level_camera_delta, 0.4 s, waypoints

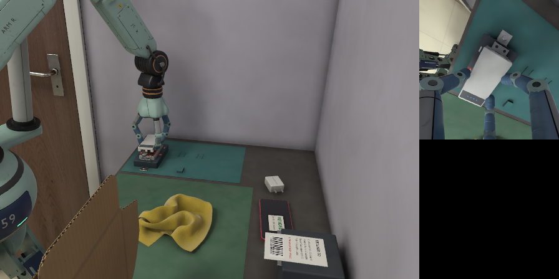R -163 495 1047, -1 100 -1, 99 1 -17, 51, tips 0 -42 147, 24 16 145, -25 16 145. Base. Camera 556, 1 42 91, 100 -2 0

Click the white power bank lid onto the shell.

R502509499502500503485t500518495i503490499m500489498
